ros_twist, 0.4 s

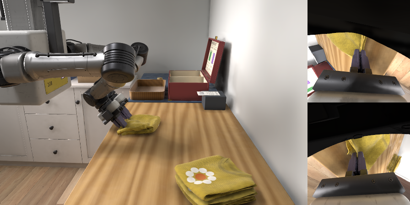R 369 -32 21, 66 -8 -74, 74 -9 67, 3. L 372 74 21, 66 -8 -74, -74 9 -67, 3. Base. Camera 575 -971 427, -7 95 -31, 100 7 -1

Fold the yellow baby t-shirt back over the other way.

right_twist: {linear: {x: 0.001, y: 0.000, z: 0.019}, angular: {x: 0.00, y: 0.05, z: 0.00}}
right_gripper: {position: 0.001}
left_twist: {linear: {x: 0.002, y: 0.000, z: 0.020}, angular: {x: 0.01, y: 0.05, z: 0.00}}
left_gripper: {position: 0.000}
cmd_vel: {linear: {x: 0.000, y: 0.000}, angular: {z: 0.000}}
